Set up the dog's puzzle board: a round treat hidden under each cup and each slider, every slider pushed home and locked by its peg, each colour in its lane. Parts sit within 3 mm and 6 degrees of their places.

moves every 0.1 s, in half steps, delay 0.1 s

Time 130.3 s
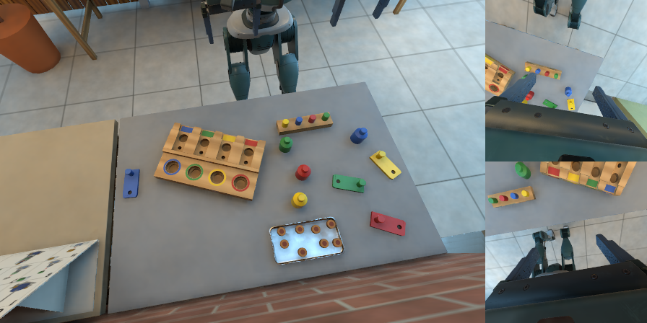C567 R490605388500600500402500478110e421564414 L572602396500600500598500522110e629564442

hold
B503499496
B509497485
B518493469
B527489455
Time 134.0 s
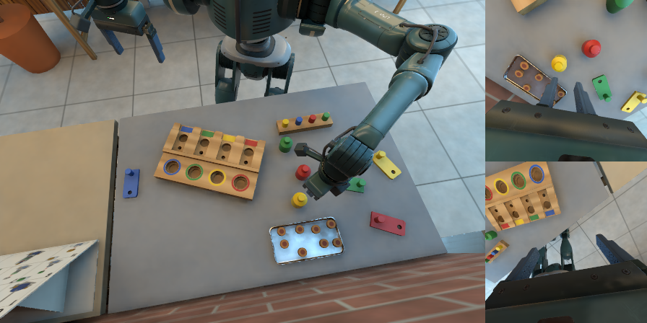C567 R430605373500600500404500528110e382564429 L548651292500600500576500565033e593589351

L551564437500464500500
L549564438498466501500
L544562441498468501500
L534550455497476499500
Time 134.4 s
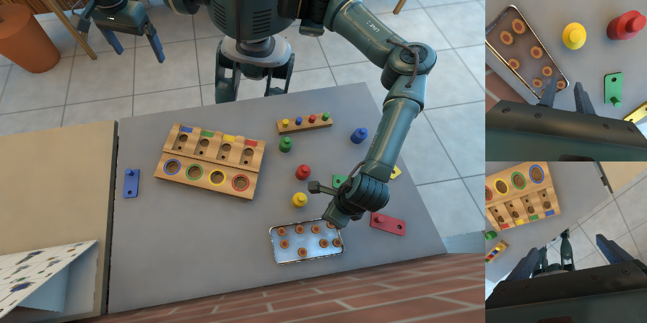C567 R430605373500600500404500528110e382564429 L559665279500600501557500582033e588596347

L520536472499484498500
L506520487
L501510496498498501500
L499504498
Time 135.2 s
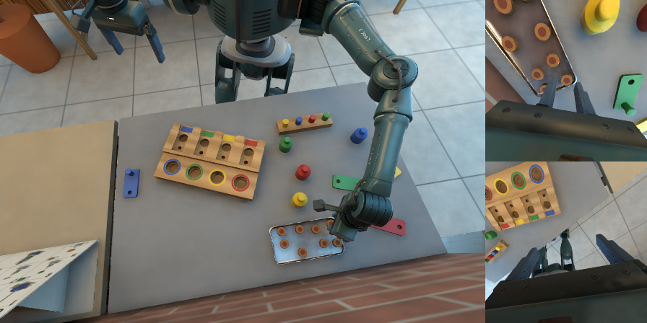C567 R430605373500600500404500528110e382564429 L563672274500600500549500587033e582602345

hold
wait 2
L503514501
L504526501
L504530501
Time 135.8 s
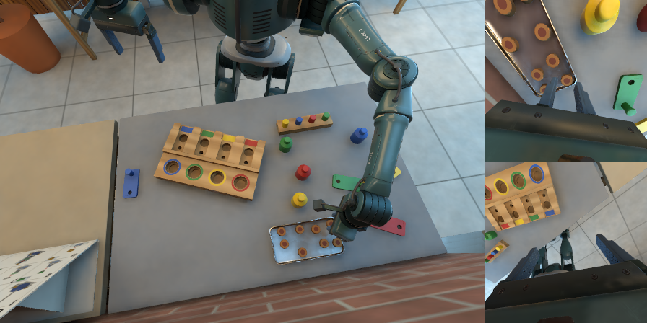C567 R430605373500600500404500528110e382564429 L563673274500600500549500587033e582603345

L502522499
L500514500500498500500
L500506500500498500485
hold
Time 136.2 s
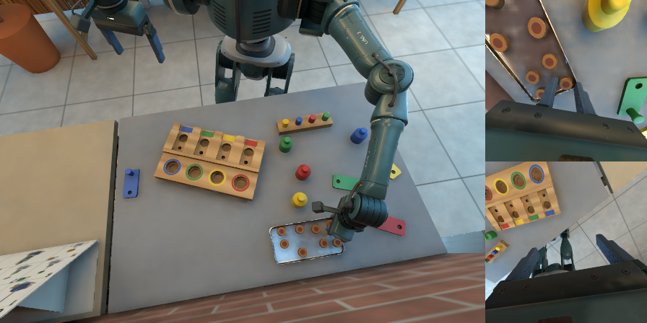C567 R430605373500600500404500528110e382564429 L564678274500600500548500588033e582605345

L502500499500502500500
hold
hold
hold
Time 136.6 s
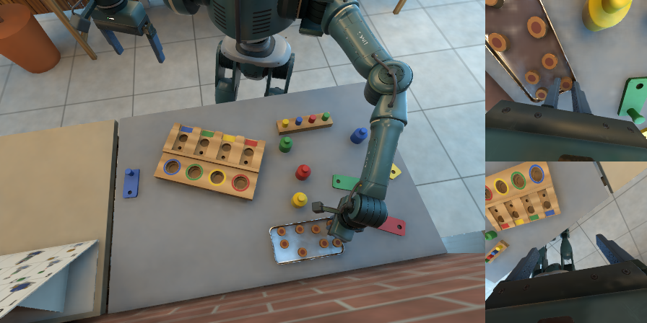C567 R430605373500600500404500528110e382564429 L564678274500600500549500587023e581605345

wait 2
L500480500e502482499
L497456503
L489430512
L478422524
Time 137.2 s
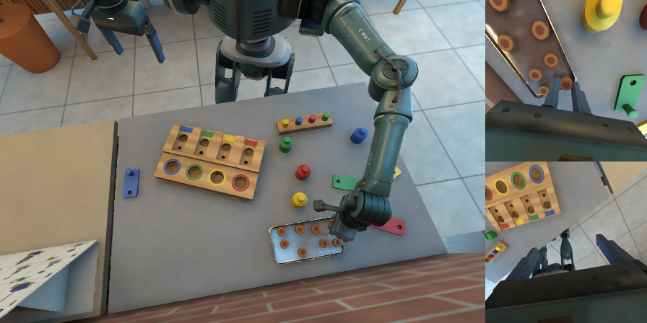C567 R430605373500600500404500528110e382564429 L564672274500600500549500587023e582602345

L457428544
L438446561502500499500
L427468573
L424486576
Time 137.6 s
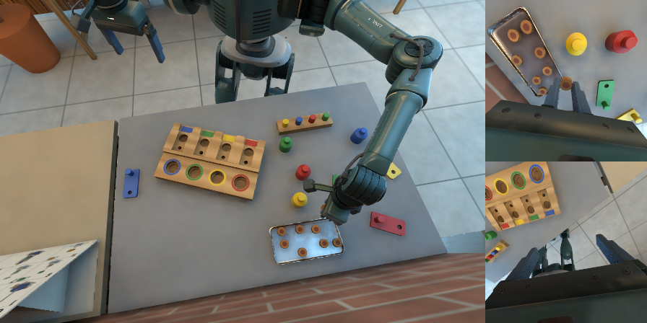C567 R430605373500600500404500528110e382564429 L553658284500600499549500587023e589593348

L423500578
L423506578e498486501
L420508577
L420510577
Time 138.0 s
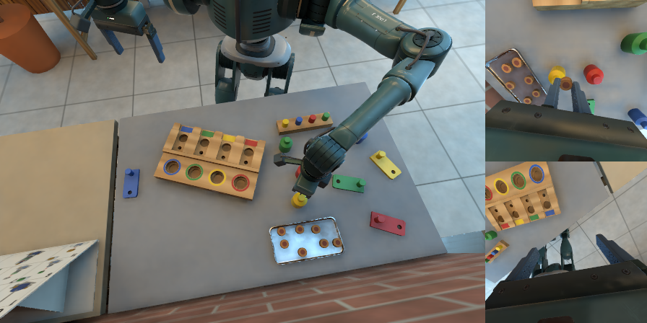C567 R430605373500600500404500528110e382564429 L537658300500600499549500587023e591590350

L421510579
L421510579
L422510576
L422510576502500499500e455492483
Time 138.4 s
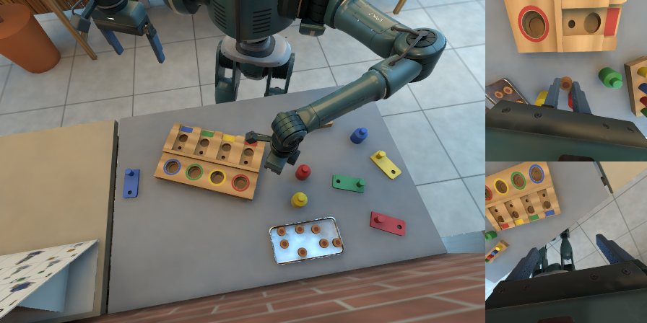C567 R430605373500600500404500528110e381564429 L520660316500600499549501587023e587588348

L426512575e448490483
L430514569e446494484
L446516554e460502488
L466516537e468502492
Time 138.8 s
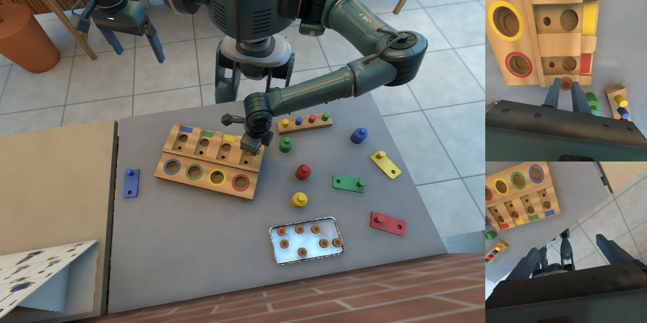C567 R430605373500600500404500528110e381564429 L505663331501600500549500587023e576587344

L483512518
L493506504
hold
L501502497
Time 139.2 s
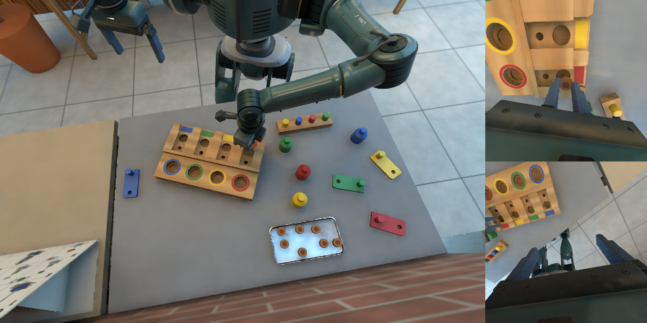C567 R430605373500600500404500528110e381564429 L501665334500600500549500587023e572587343

hold
hold
L500500500
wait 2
L497506499
L494512496
L494518494
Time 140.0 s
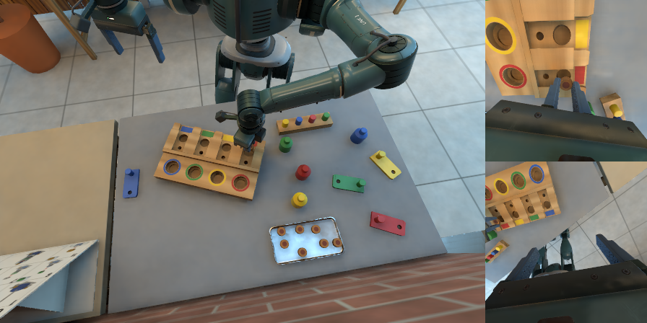C567 R430605373500600500404500528110e381564429 L501666334500600500549500587023e572588343

L496518495
L499520498
L500520500
L500520500
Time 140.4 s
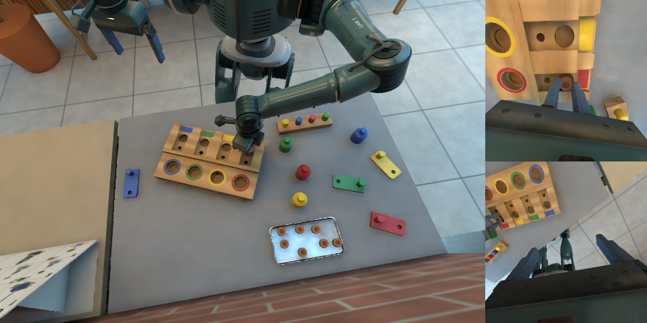C567 R430605373500600500404500528110e381564429 L500669333500600500549500587023e570590342

L500518500
L500512500
L500506500501500502510
hold
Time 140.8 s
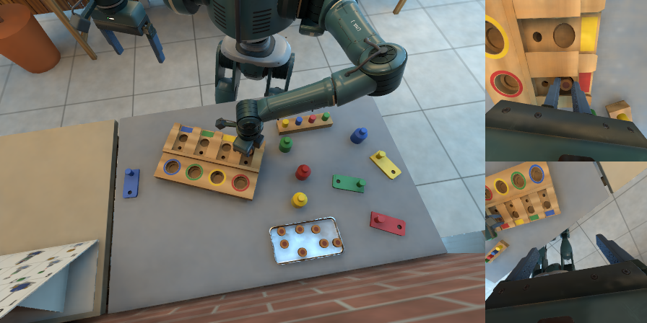C567 R430605373500600500404500528110e381564429 L500673333500600500549500587023e570592342

L500498500500500500500
hold
hold
hold
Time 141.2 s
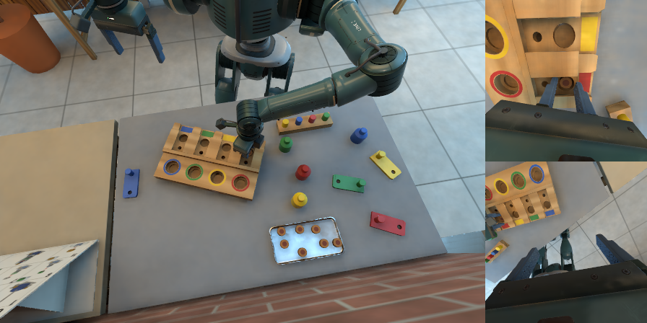C567 R430605373500600500404500528110e381564429 L500673333500600500549500587033e570592342

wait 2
L499476498
L505454490499504498500
L522452457496516495500
L538470422493528492500
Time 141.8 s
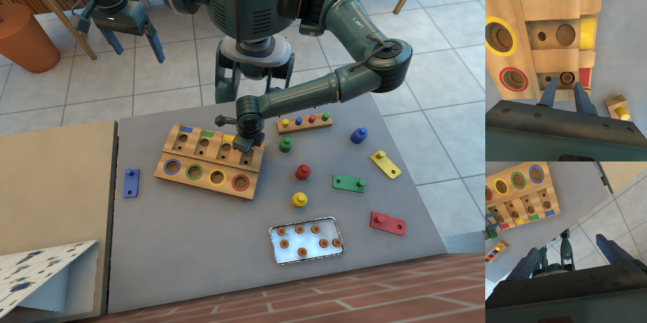C567 R430605373500600500404500528110e381564429 L501667331501600499551500586033e571590343

L548486402492536490500
L552498395492540490500
L552506395491540490500e504504501
L551510393486540490500
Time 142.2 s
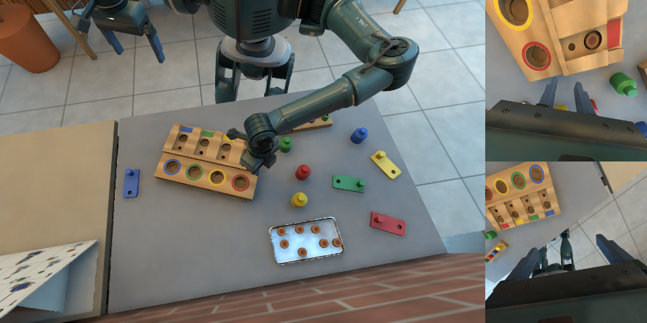C567 R430605373500600500404500528110e381564429 L511664311507600493571500570033e573589343

L549512393484540490500
L549512393487540492500
L548512391487540494500
L547512392485540494500
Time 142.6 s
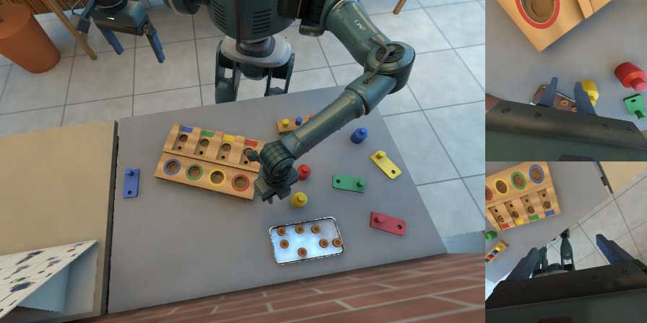C567 R430605373500600500404500528110e382564429 L522667288510598482588500547033e574592343

L547512392484540495500
L547512392482540497500
L545514395483538499500
L541514400485536499500
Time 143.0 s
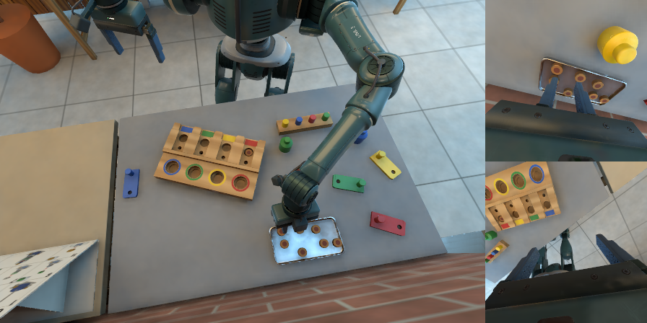C567 R430605373500600500404500528110e382564429 L531669269507596472597500523033e572598342

L529516423487528498500
L518516446491520499500
L508512472494510500500
L501508489
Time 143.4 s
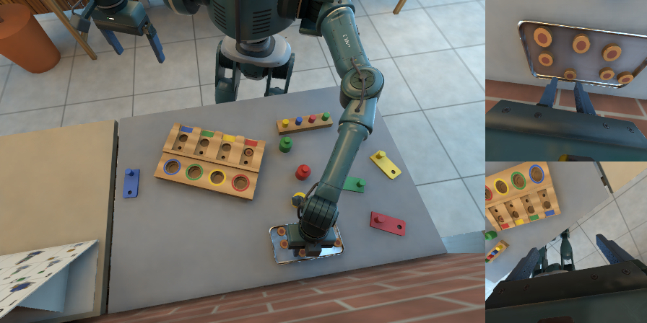C567 R430605373500600500404500528110e382564429 L539673252501593463600500502033e565605341

hold
L498502501
hold
L500500500
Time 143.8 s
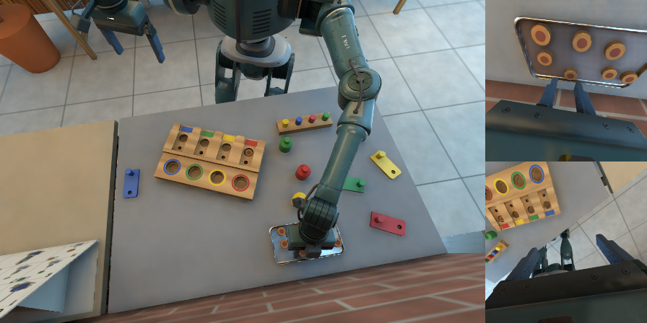C567 R430605373500600500404500528110e382564429 L539674252501593462600500501033e565607341

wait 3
L506510504
L511520507
L510524505
L503520501
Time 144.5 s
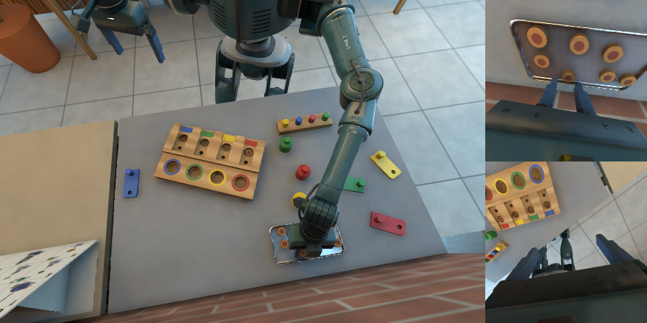C567 R430605373500600500404500528110e382564429 L540675252501593462600500502033e566607341

L500514500
L498508501500498500485
hold
L500500500500502500500
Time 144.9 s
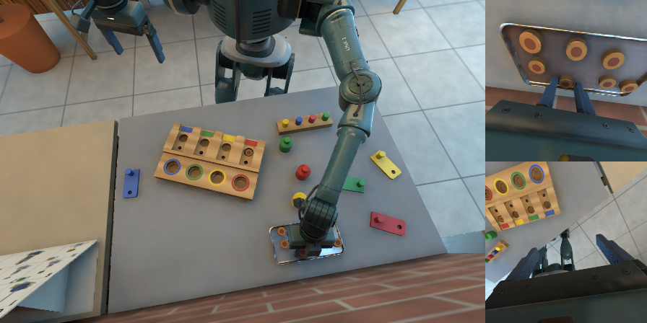C567 R430605373500600500404500528110e382564429 L541679252501593462600500502030e566609341

hold
hold
L500500500500500500494
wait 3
L494474508500496500500
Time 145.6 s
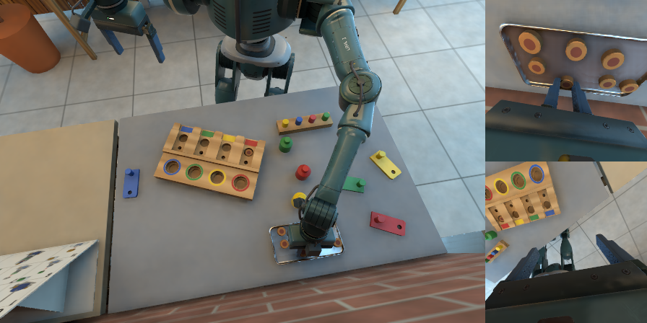C567 R430605373500600500404500528110e382564429 L541679252501593462600500501023e566609341

L484450522500490500500
L468446549502478499500
L451460575502468499500e520440504
L442472591502462499500
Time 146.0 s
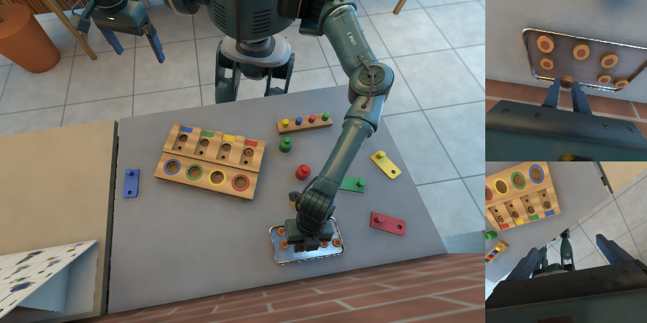C567 R430605373500600500404500528110e382564429 L537671257504593462600500509023e570602342

L440480593502460499500
L440484593502458499500
L438482594502458499500
L437482597502458499500
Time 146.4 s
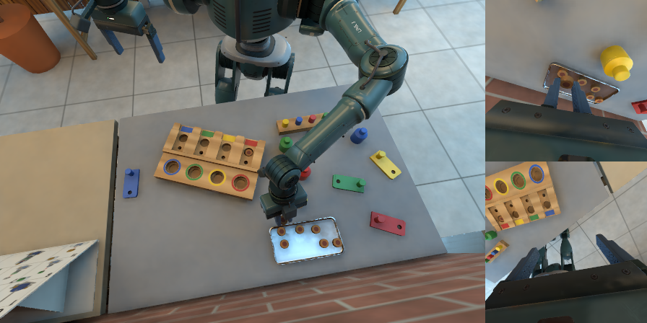C567 R430605373500600500404500528110e381564429 L524666276514592464593500537023e571592342

L436482595502458499500
L436482593502458499500
L436482595502458499500
L436482595502458499500e442480502
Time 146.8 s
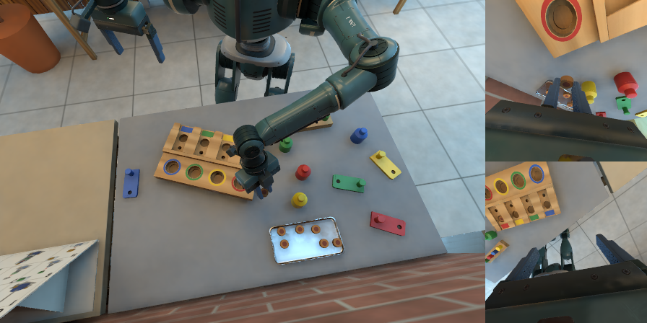C567 R430605373500600500404500528110e381564429 L511662296524592470578500563023e562587342

L438482594502458499500
L436482595502458499500
L436482595500460500500
L436486595500460500500
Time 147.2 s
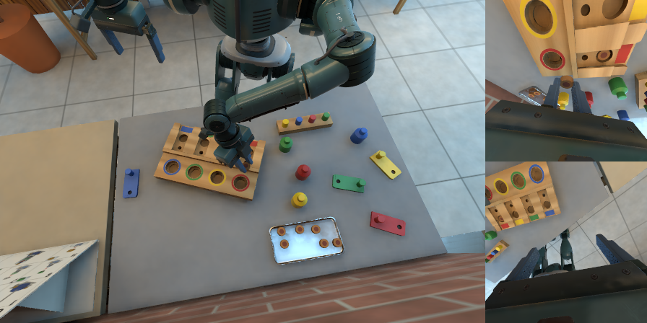C567 R430605373500600500404500528110e381564429 L497658316532593479555500583023e550584342

L439498590500460500500
L450534573502466499500
L464566552502476499500
L480570530501488502500
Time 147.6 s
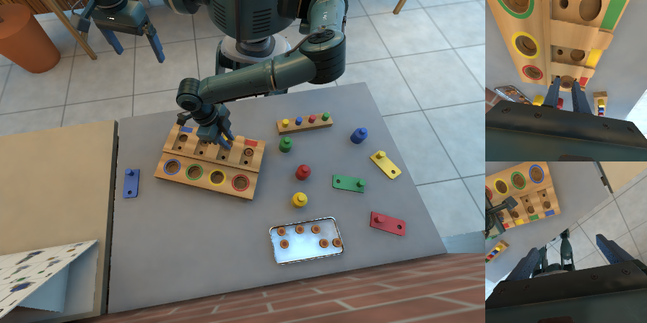C567 R430605373500600500404500528110e381564429 L485658334536593488530500595023e536586344

L491554511499496503500
L499532503
L500514500500500500500
L499504498
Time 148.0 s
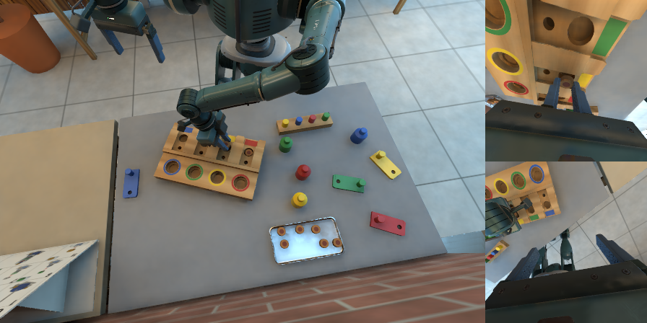C567 R430605373500600500404500528110e381564429 L482670338536593491525500597023e532592344

hold
hold
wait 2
L500506500
L499512498
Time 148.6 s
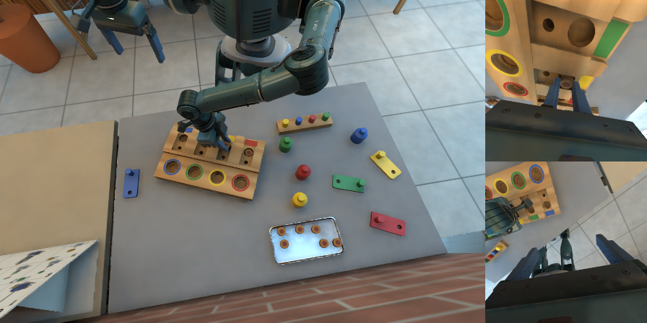C567 R430605373500600500404500528110e381564429 L482671338536593491525500597023e532593344

hold
L500504500500500500510
hold
hold
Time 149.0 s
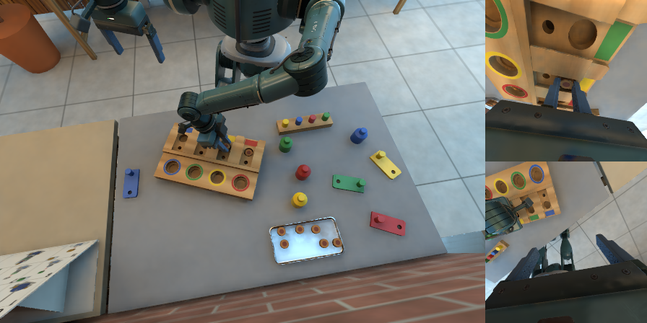C567 R430605373500600500404500528110e381564429 L482672337537593490525500597023e531594344

hold
hold
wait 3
L504472499500498500500
L515446499501496502500
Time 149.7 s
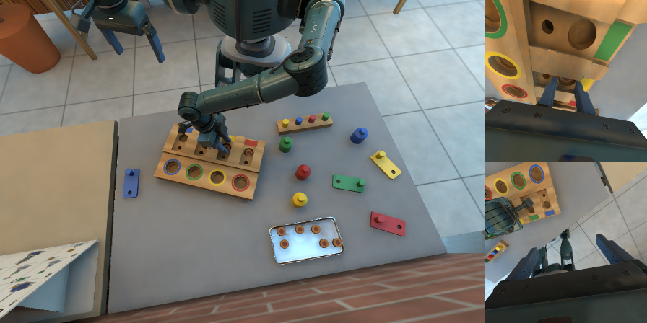C567 R430605373500600500404500528110e381564429 L482672337536593490525500597033e531594344

L547436497501486504500e559450493
L581446496502476506505
L602466496503470508500
L608482496501468508500
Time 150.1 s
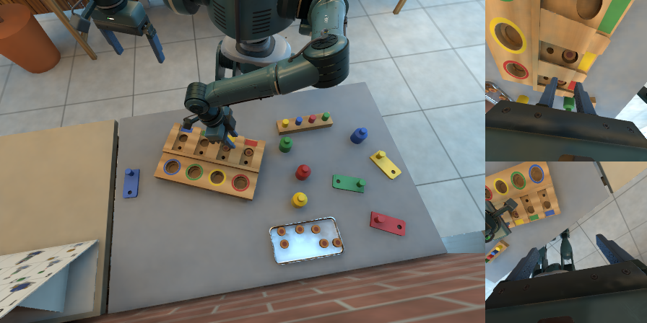C567 R430605373500600500404500528110e381564429 L491661337535594494515500599035e543585343

L613496497501466508500
L612500495501466508500
L612504495501466508500
L614506494499468509500
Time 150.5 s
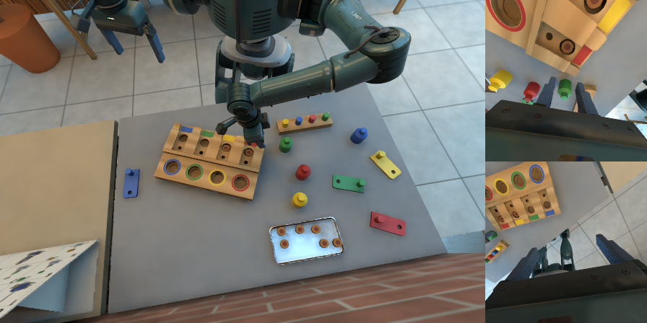C567 R430605373500600500404500528110e381564429 L514659336528596502492500600038e569583344

L611506493499468509500e621506547
L611506493498466507500
L609504493498466507500
L609506493496468508500
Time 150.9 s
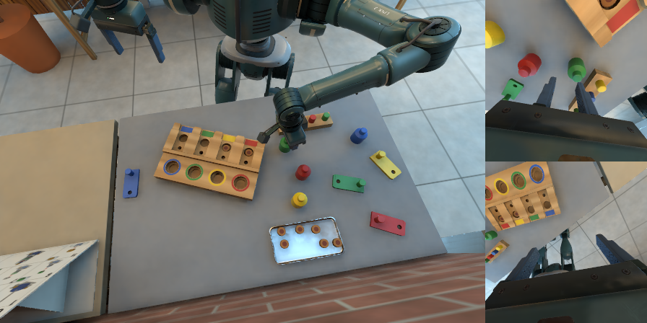C567 R430605373500600500404500528110e381564429 L538660335520598507468500595038e595585353

L611504491496468508500
L611504491496468508500
L611504491496468506500
L611506491494466506500
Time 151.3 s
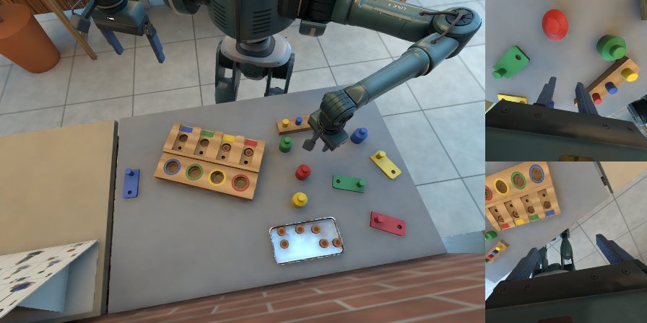C567 R430605373500600500404500528110e381564429 L562661334512599508446499584038e616592370

L613506490494466506500
L613504490494468506500
L612506488493468504500
L610508489493468504500
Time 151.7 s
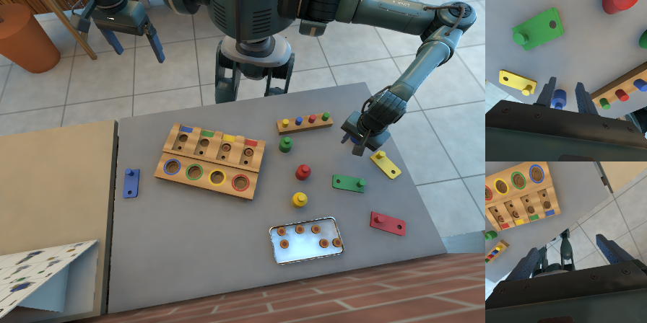C567 R430605373500600500404500528110e381564429 L585662332505600506428499569038e627601388

L608514488493468504500
L600520490493470504500e509528546
L575524492494478502500e506524532
L546526493496486499500
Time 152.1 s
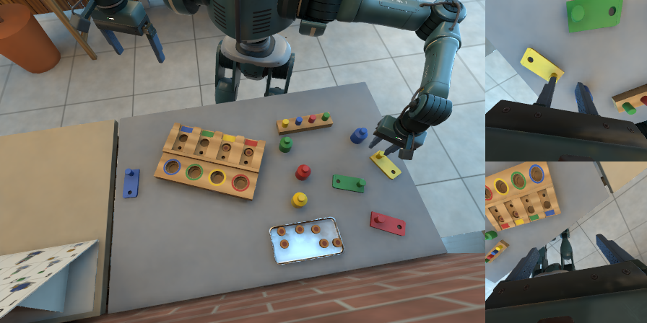C567 R430605373500600500404500528110e381564429 L608665330500600502414499550038e631607400

L520520498497494499500
L506510498
hold
L500502500
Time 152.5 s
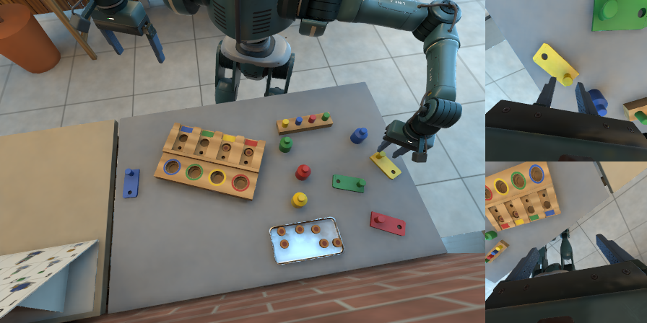C567 R430605373500600500404500528110e382564429 L614669330500600500411500545038e631609402

hold
hold
hold
L497516503
L494532506
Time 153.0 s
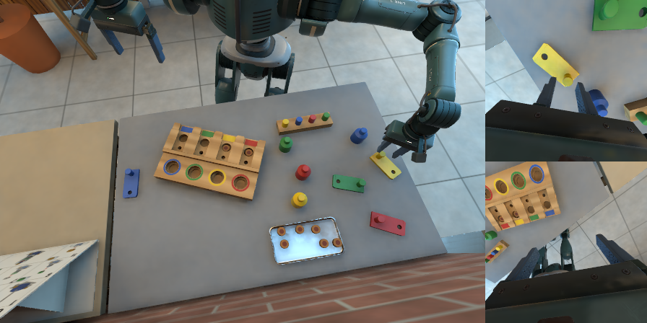C567 R430605373500600500404500528110e382564429 L614670330500600500411500545038e631609402

L495536504
L498530501500500500474
L500518500
L500508500
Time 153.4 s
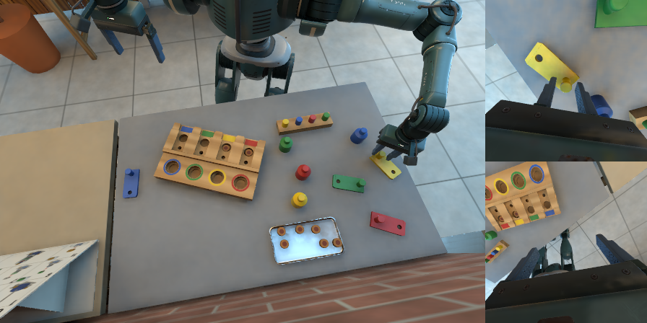C567 R430605373500600500404500528110e382564429 L614677331500600500411500545033e631608402

hold
hold
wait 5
L501500502
hold
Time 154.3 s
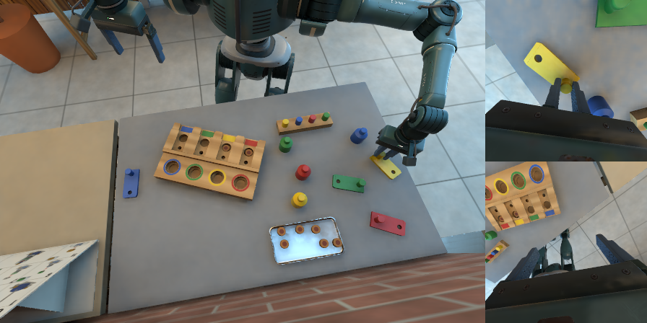C567 R430605373500600500404500528110e382564429 L614677330500600500411500545021e631608402

hold
hold
L500480500
L496458501500502500500
L479436507500504500500
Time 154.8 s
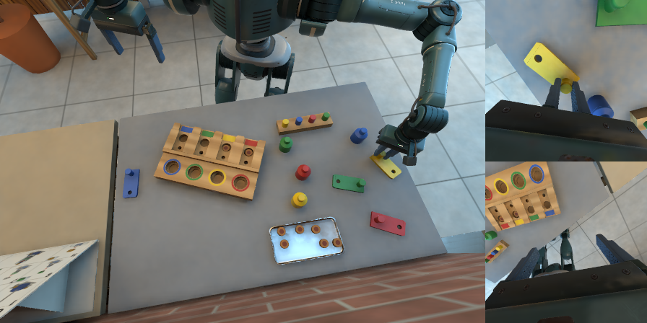C567 R430605373500600500404500528110e382564429 L614676331500600500411500545021e631608402

L458426514500508500500
L434436522500514500500
L415454528502516499500
L403472532502518499500
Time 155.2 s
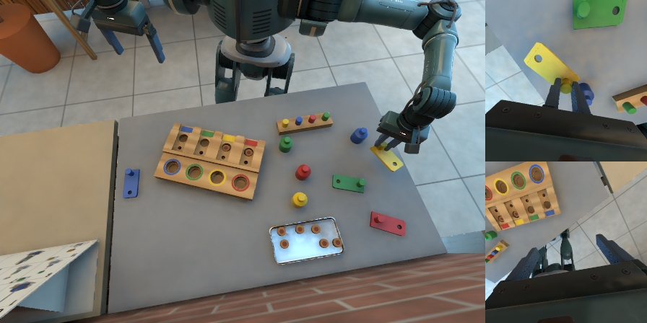C567 R430605373500600500404500528110e382564429 L608663332500600499413500549021e632609404

L397484534503520501500
L397494534501520502500
L397496534501520502500
L397498534501520502500
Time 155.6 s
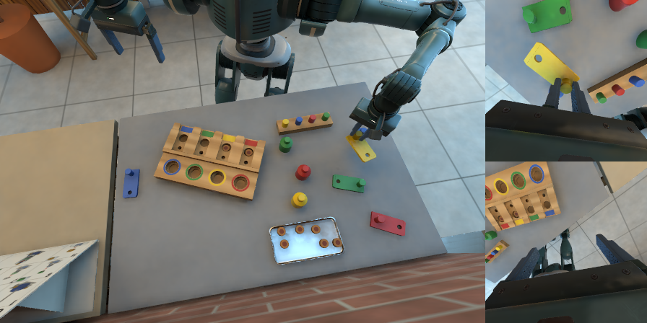C567 R430605373500600500404500528110e382564429 L584658340500600500421500562021e631605398

L397498534500518500500
L397498534500518500500
L397498534503520501500e459458421
L399498533501520502500e452456419
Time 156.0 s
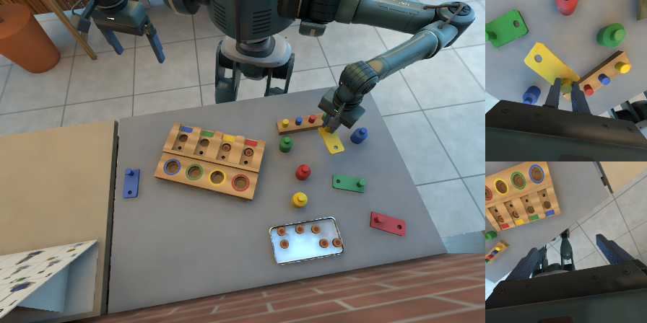C567 R430605373500600500404500528110e382564429 L563657346501600500431501572021e626600385

L399496533501518502500e438456415
L397498534501520502500e425458413
L399498531500520500500
L397498532500520500500
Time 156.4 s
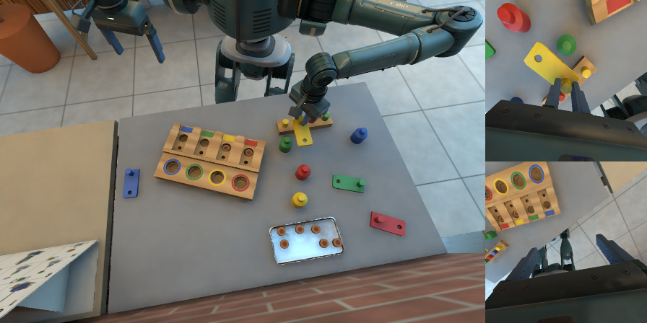C567 R430605373500600500404500528110e381564429 L544657353500600500440500580021e613591367

L397498532501518502500
L397498532501518502500
L398498529501520502500e386476447
L396502530501520502500
